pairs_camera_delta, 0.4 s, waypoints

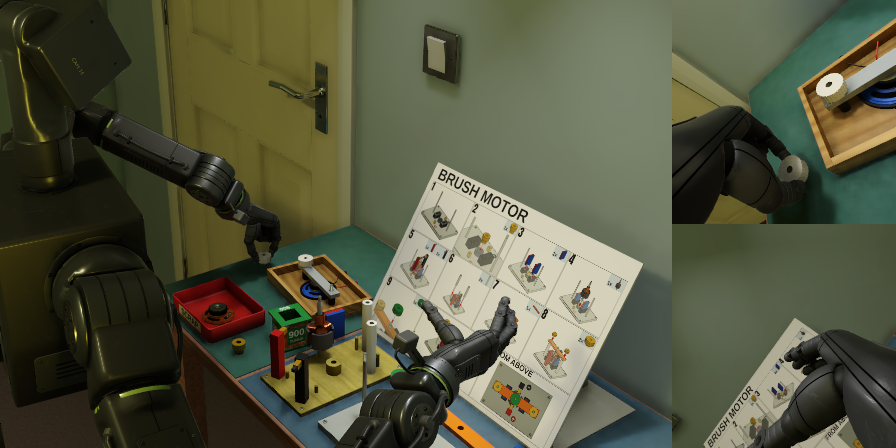R 165 105 1197, -2 -59 81, 100 -1 1, 81, tips 13 -10 103, 18 89 104, 3 90 105, -11 90 102, -24 88 86. L -135 56 1753, 0 89 45, -76 30 -58, 11, tips 13 -23 104, 14 -55 105, 5 -37 53, -8 -35 48, -18 -35 43. Base. Camera 884, 0 -89 -45

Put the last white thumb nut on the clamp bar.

R: position x=+0 y=+0 z=+0 rotation rx=-0.1 ry=+0.0 rz=+0.0 | L: position x=+26 y=-29 z=-43 rotation rx=-0.1 ry=-16.2 rz=-8.2 grip=-10 thumb thumb_x=+2 thumb_y=-19 thumb_z=-6 index index_x=+2 index_y=+18 index_z=-6 middle middle_x=+0 middle_y=+0 middle_z=+0 ring ring_x=-1 ring_y=-1 ring_z=+0 little little_x=+1 little_y=+1 little_z=+0 | base forward=+0 left=+0 turn_left=+0.0
